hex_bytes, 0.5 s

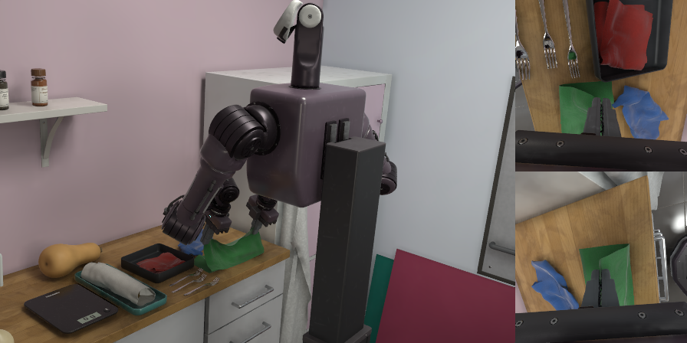R 32 731 1822, -23 91 36, 63 42 -65, 2. L -128 725 1695, -31 92 23, -62 -38 69, 2. Base. Camera 1708, 2 27 96, 100 -6 0

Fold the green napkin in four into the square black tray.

7F87B58F26E97FB851F937D1881911933825860F94800800800
